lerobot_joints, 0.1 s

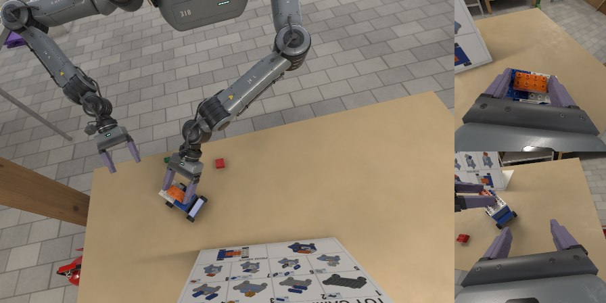R joints 39 93 -71 124 -4 -22 -94, 496 -389 140, 80 17 -57, 21 -98 0, 80. L joints 71 -1 -90 66 -24 -29 -92, 630 -221 120, 60 -55 -58, -67 -74 0, 75. Torso joints 336. Camera 899 2 785, -49 -5 -87, 17 97 -15
{"right_j1.pos": 39.3, "right_j2.pos": 92.8, "right_j3.pos": -70.5, "right_j4.pos": 124.3, "right_j5.pos": -4.3, "right_j6.pos": -21.8, "right_j7.pos": -93.7, "right_grip.pos": 85, "left_j1.pos": 70.6, "left_j2.pos": -1.1, "left_j3.pos": -90.0, "left_j4.pos": 66.1, "left_j5.pos": -23.5, "left_j6.pos": -29.3, "left_j7.pos": -91.9, "left_grip.pos": 80, "t1.pos": 335.6}

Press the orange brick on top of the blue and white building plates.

{"right_j1.pos": 39.2, "right_j2.pos": 92.7, "right_j3.pos": -70.5, "right_j4.pos": 124.2, "right_j5.pos": -4.3, "right_j6.pos": -21.8, "right_j7.pos": -93.8, "right_grip.pos": 85, "left_j1.pos": 71.5, "left_j2.pos": -0.8, "left_j3.pos": -89.0, "left_j4.pos": 67.3, "left_j5.pos": -25.2, "left_j6.pos": -29.9, "left_j7.pos": -91.0, "left_grip.pos": 80, "t1.pos": 335.9}
